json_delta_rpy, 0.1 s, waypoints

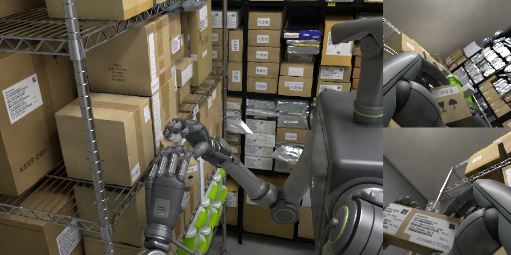R 497 -91 1282, 41 91 0, 1 0 100, 62, tips 18 13 148, 25 93 150, 5 93 149, -15 94 144, -33 89 130. L 452 13 1286, -7 -100 -1, 3 0 -100, 87, tips 18 -2 148, 24 -107 150, 5 -107 149, -14 -108 145, -33 -110 128. Camera 253 832 1821, 19 -87 -44, -98 -20 -3

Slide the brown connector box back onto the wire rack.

{"right": {"position": {"x": 0.0, "y": 0.1, "z": 0.5}, "rotation": {"roll": 0.1, "pitch": 0.0, "yaw": 0.0}, "grip": 0.41, "thumb": {"thumb_x": 1.0, "thumb_y": 18.9, "thumb_z": -1.9}, "index": {"index_x": -0.2, "index_y": -10.2, "index_z": -1.2}, "middle": {"middle_x": 0.1, "middle_y": -6.2, "middle_z": -1.1}, "ring": {"ring_x": 0.1, "ring_y": -1.7, "ring_z": -0.2}, "little": {"little_x": 0.1, "little_y": -0.2, "little_z": 0.0}}, "left": {"position": {"x": -0.7, "y": -0.5, "z": -0.2}, "thumb": {"thumb_x": 0.3, "thumb_y": -1.4, "thumb_z": 0.0}, "index": {"index_x": 0.0, "index_y": -0.3, "index_z": 0.0}, "middle": {"middle_x": 0.0, "middle_y": -0.3, "middle_z": 0.0}, "ring": {"ring_x": 0.0, "ring_y": -0.4, "ring_z": 0.0}, "little": {"little_x": 0.2, "little_y": 0.2, "little_z": -0.1}}}
